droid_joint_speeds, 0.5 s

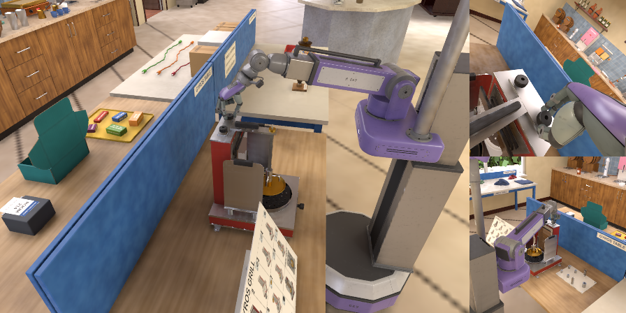R joints -18 102 72 4 -65 -6, 659 230 416, 0 0 -100, 91 40 0, 22, tips 13 28 122, 24 65 123, 7 66 123, -8 30 74, -17 31 65. Torso joints 707. Base. Camera 401 1303 1021, 18 -79 -59, -98 -21 -1

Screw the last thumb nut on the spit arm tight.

[-0.01, 0.00, -0.003, -0.05, 0.00, 0.09, 0.93, 0.004, 0.012, -0.009, -0.001, -0.008, -0.003, -0.001, -0.006, -0.003, 0.001, -0.003, -0.010, -0.001, -0.003, -0.008, 0.000, 0.000, 0.000, 0.000]
